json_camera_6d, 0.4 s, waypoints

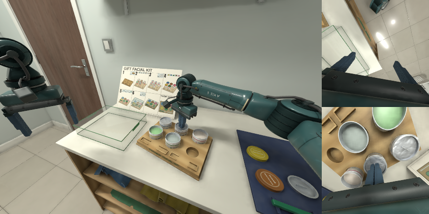R 100 86 537, 1 86 51, -59 -41 70, 1. L -346 59 358, 0 87 49, -87 24 -43, 110. Base. Camera 402, 0 -87 -49
{"right": {"position": [0.100, 0.086, 0.537], "rotation": [-0.808, 0.309, -0.502, -0.589, -0.407, 0.698], "gripper": 0.001}, "left": {"position": [-0.346, 0.059, 0.358], "rotation": [0.490, 0.428, -0.760, -0.872, 0.238, -0.428], "gripper": 0.110}, "base": [0.000, 0.000, 0.000]}

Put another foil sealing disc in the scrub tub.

{"right": {"position": [0.100, 0.089, 0.540], "rotation": [-0.808, 0.298, -0.509, -0.590, -0.402, 0.701], "gripper": 0.000}, "left": {"position": [-0.345, 0.058, 0.358], "rotation": [0.489, 0.428, -0.760, -0.872, 0.237, -0.428], "gripper": 0.110}, "base": [0.000, 0.000, 0.000]}
